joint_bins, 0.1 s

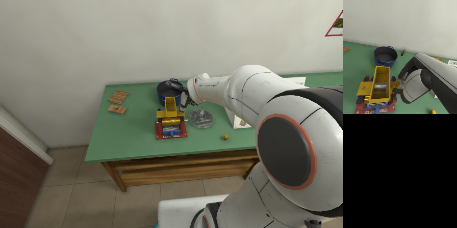R joints -2 -3 130 -22 16 44, 589 39 182, 11 25 -96, 91 -42 0, 22, tips 21 36 176, 21 97 178, 9 62 105, -14 57 94, -31 56 84. Torso joints 502. Base. Head -5 48. Camera 20 150 767, 67 -6 -74, -9 -100 0

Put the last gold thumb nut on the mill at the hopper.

133 124 126 145 133 104 42 128 128 128 128 128 128 128 128 128 128 128 128 128 128 128 128 128 128 128 128 128
